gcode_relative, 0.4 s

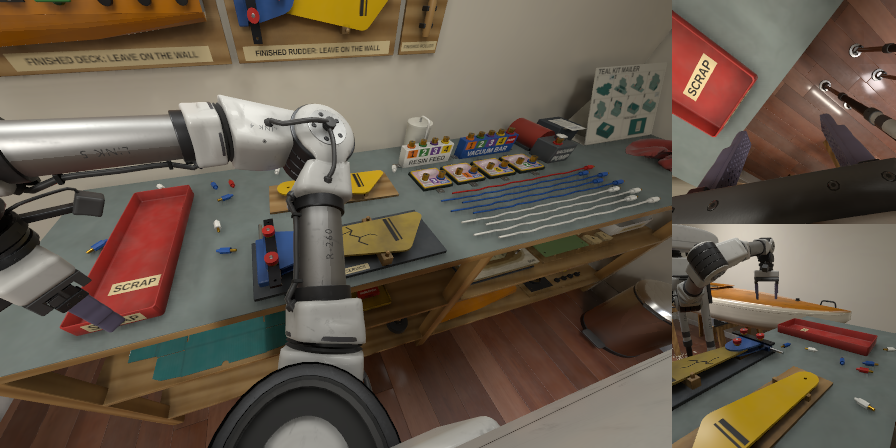R 480 263 169, 0 0 -100, -64 -77 0, 80. Base. Camera 248 -23 474, 68 -20 -71, -29 -96 0

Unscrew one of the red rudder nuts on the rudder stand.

G91 G1 X25.0 Y-57.3 Z-7.0 A0.2 B-0.1 C-44.1 S46.0
